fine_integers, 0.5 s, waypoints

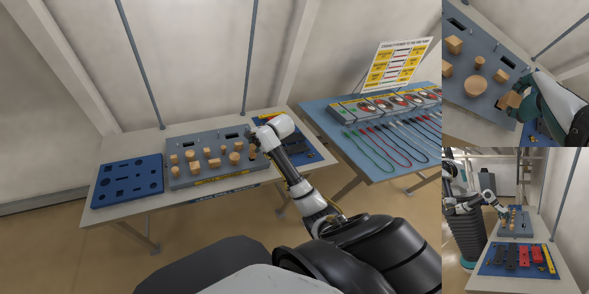R 464 -368 103, -4 2 -100, 99 -14 -4, 28, tips 16 23 124, 24 66 125, 6 67 125, -10 43 55, -22 42 51. Base. Head -23 49. Camera 63 -35 672, 61 -25 -75, -39 -92 0
46370,-36792,10268,-23451,-20307,258,2829,1551,2337,12450,2424,6644,12538,628,6688,12531,-997,4307,5549,-2200,4156,5068,0,0,0,-3984,8503

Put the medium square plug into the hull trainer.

46390,-36725,8131,-23566,-20397,436,1283,1751,4837,11750,2202,5302,12157,528,5638,12131,-1008,4329,5515,-2151,4161,5108,-3,-12,-1,-3954,8508
